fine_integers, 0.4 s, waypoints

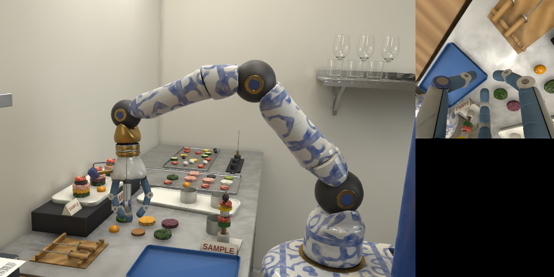R 568 64 115, -8 9 -99, 26 -96 -11, 33, tips 0 -24 146, 22 12 146, -21 12 146. Base. Camera 229 916 498, 17 -97 -20, -98 -18 4
56768,6394,11500,-30089,-3994,996,3325,0,-2447,14639,2173,1249,14649,-2117,1201,14610,0,0,0

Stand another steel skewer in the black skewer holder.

56813,6289,11482,-30072,-3992,997,3319,0,-2473,14657,2124,1287,14642,-2132,1226,14597,38,1573,3
